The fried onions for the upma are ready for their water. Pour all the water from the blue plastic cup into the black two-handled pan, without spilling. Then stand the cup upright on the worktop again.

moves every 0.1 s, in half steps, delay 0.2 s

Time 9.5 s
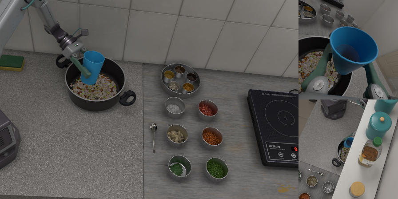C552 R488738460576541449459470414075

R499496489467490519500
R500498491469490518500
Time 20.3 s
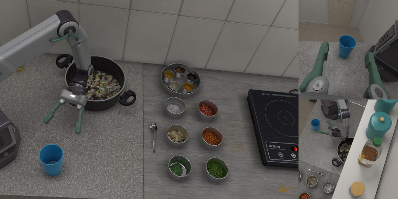C552 R465748398475538411404501527100

hold
hold
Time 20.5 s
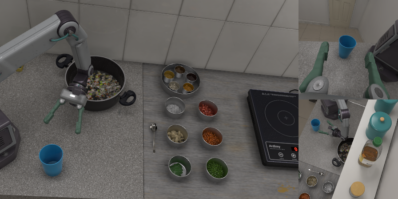C552 R465748398475538411404501527100

hold
hold
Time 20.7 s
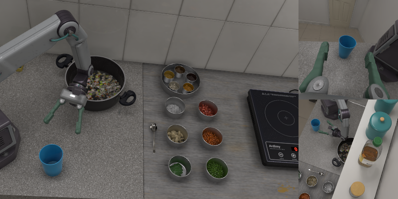C552 R465747398475538411404501527100

hold
hold
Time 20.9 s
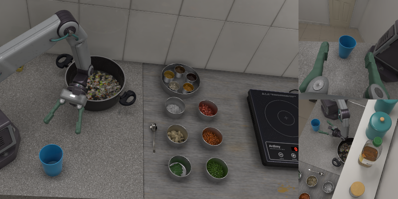C552 R465748398475538411404501527100

hold
hold
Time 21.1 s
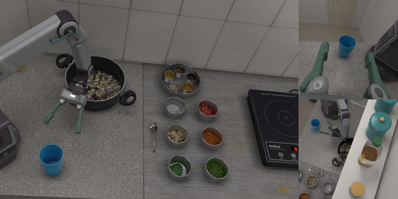C552 R465748398475538411404501527100

hold
hold
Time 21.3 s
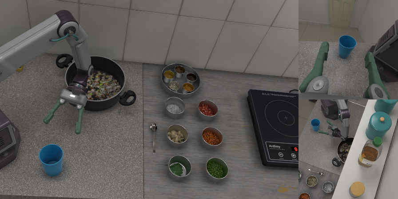C552 R465748398475538411404501527100

hold
hold
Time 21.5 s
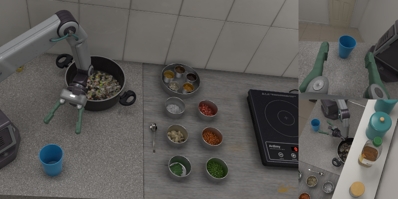C552 R465748398475538411404501527100

hold
hold
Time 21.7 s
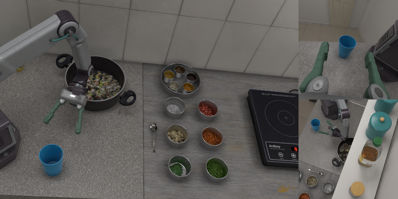C552 R465748398475538411404501527100

hold
hold
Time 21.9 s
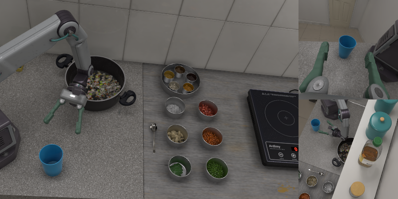C552 R465748398475538411404501527100

hold
hold
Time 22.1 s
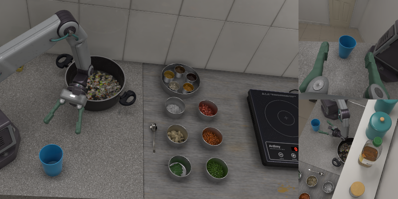C552 R465748398475538411404501527100

hold
hold
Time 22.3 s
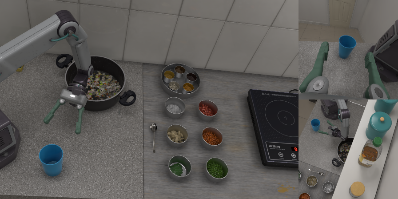C552 R465748398475538411404501527100

hold
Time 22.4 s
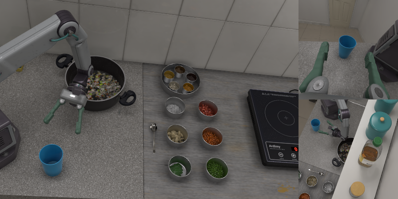C552 R465748398475538411404501527100

hold
hold
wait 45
done
